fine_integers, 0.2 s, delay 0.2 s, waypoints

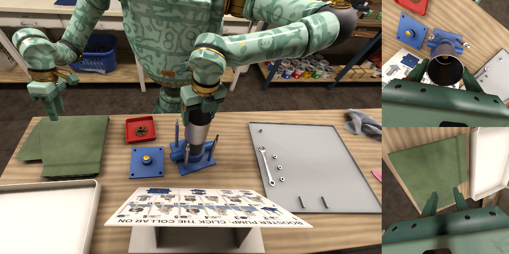R 446 -315 171, 34 -2 -94, 91 25 33, 38. L 425 157 242, -1 0 -100, -50 87 0, 79. Base. Camera 770 148 660, -59 -2 -81, -14 99 8
44559,-31539,17150,17481,22375,2804,3806,42525,15664,24219,8038,-30314,-26,7868,0,0,0

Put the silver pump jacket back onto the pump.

44577,-31537,17215,17455,22408,2816,3806,42451,15657,23336,8043,-30320,-20,6848,29,-60,-1
